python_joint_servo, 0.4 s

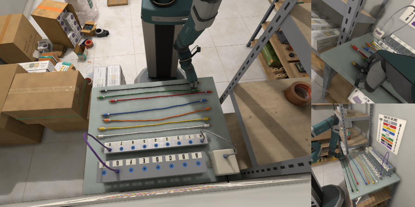R joints -26 63 141 -65 18, 354 171 -4, 0 20 -98, 98 20 4, 10, tips 19 29 106, 18 66 108, 7 43 74. Torso joints 708. Base. Camera 884 -10 827, -44 -3 -90, -1 100 -3
arm.servo_j([-0.453, 1.103, 2.462, -1.134, 0.311])
arm.gripper.move(0.010)
arm.move_thumb(0.019, 0.029, 0.106)
arm.move_index(0.018, 0.066, 0.108)
arm.move_middle(0.007, 0.043, 0.074)
torso.move(0.708)
base.move(0.000, 0.000, 0.000)

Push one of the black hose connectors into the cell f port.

arm.servo_j([-0.452, 1.108, 2.458, -1.136, 0.310])
arm.gripper.move(0.004)
arm.move_thumb(0.017, 0.033, 0.107)
arm.move_index(0.018, 0.061, 0.108)
arm.move_middle(0.007, 0.044, 0.073)
